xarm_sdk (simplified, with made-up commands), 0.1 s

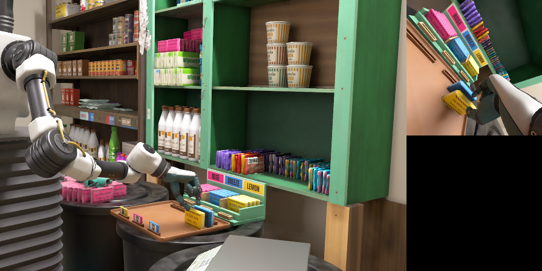R 396 -485 718, 16 -40 -90, 94 -21 26, 13, tips 15 27 124, 16 67 125, 7 43 74, -10 40 66, -21 39 59. Base. Camera -635 -1417 1087, 75 65 -11, 66 -75 2
arm.set_servo_cartesian([396.4, -484.6, 717.9, 163.9, 20.4, 71.7])
arm.set_gripper_position(116)
arm.move_thumb(15.2, 26.7, 124.1)
arm.move_index(15.6, 66.8, 125.5)
arm.move_middle(6.6, 43.0, 73.6)
arm.move_ring(-10.0, 40.3, 66.0)
arm.move_little(-21.5, 39.0, 59.5)
base.move(0.0, 0.0, 0.0)

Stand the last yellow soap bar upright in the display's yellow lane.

arm.set_servo_cartesian([398.1, -484.0, 717.4, 163.9, 20.4, 71.6])
arm.set_gripper_position(118)
arm.move_thumb(15.3, 27.0, 124.0)
arm.move_index(15.6, 66.6, 125.4)
arm.move_middle(6.6, 43.0, 73.8)
arm.move_ring(-9.9, 40.4, 66.0)
arm.move_little(-21.4, 39.1, 59.4)
